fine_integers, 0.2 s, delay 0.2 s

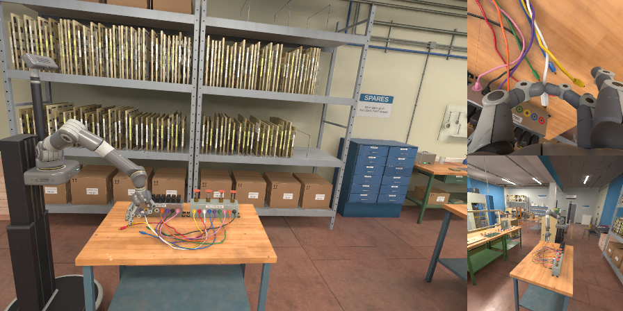R 625 -158 137, 10 13 -99, -89 -44 -15, 0, tips 0 -13 159, 30 95 176, 0 8 161, -30 95 176. Base. Camera 862 -1673 925, 18 95 -24, 98 -17 8
62545,-15827,13683,-25322,15697,-244,0,0,-1267,15885,3034,9473,17606,0,842,16137,-3034,9475,17648,0,0,0

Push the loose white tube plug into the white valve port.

65540,-10042,10307,-22547,18775,-1271,0,0,292,14806,3034,9459,17610,0,-1629,14352,-3034,9439,17664,-2,0,-3
